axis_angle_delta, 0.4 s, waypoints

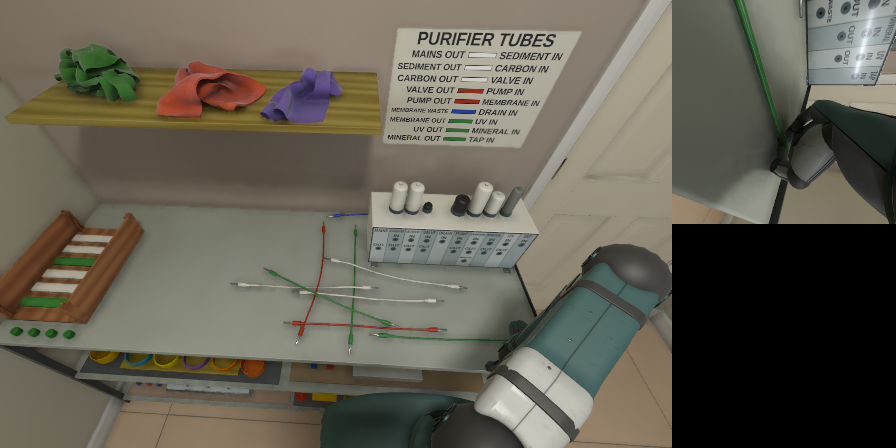R 374 -386 801, -7 -67 -74, 99 -13 2, 2, tips 17 35 105, 18 59 107, 6 43 71. Base. Head 2 48. Camera 18 176 1710, 67 2 -74, 4 -100 0

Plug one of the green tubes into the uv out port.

position: 2.7 0.3 3.6; rotation: -0.17 0.49 0.86 5.2; gripper: 0.0; thumb: 0.3 1.7 -1.0; index: 0.4 -1.8 -1.1; middle: 0.0 0.0 -0.5
base: 0.0 0.0 0.0
